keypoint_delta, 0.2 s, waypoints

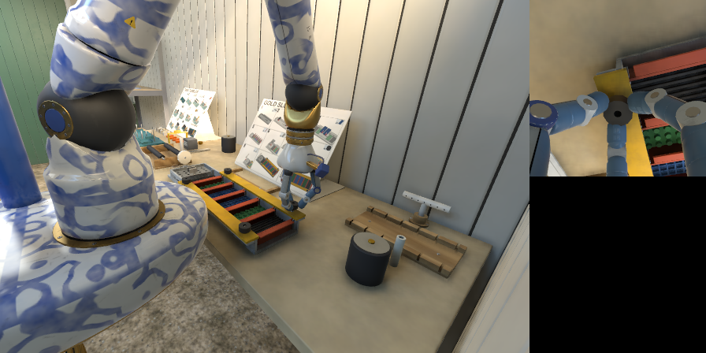R 81 275 514, 0 100 0, -100 0 10, 20, tips 0 -18 146, 15 9 145, -16 8 145. Base. Camera 348, 2 38 93, 100 -4 0

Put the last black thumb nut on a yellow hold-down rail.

R500500500485500501515500499t500511495i487492493m515493493 B500500500
